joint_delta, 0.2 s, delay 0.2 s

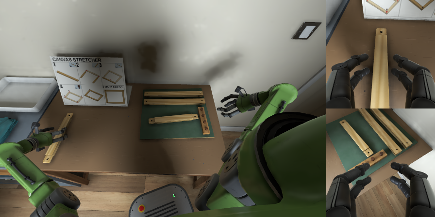R joints 60 -13 76 45 97 -143 60, 413 -470 131, 47 40 -78, 64 -77 0, 46, tips 18 -31 147, 18 31 146, -18 31 146, -18 -31 146. L joints 38 7 30 61 65 -88 55, 610 421 29, 67 -24 -70, -34 -94 0, 53, tips 18 35 146, 18 -35 146, -18 -34 146, -18 34 146. Torso joints 651. Base. Head -19 54. Camera 102 -23 728, 55 -19 -81, -32 -95 0

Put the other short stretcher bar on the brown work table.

R500500500500500500500501t500500500i500500500m500500500r500500500 L489464567545515427583501t500500500i500499500m500500500r500500500 B500500500
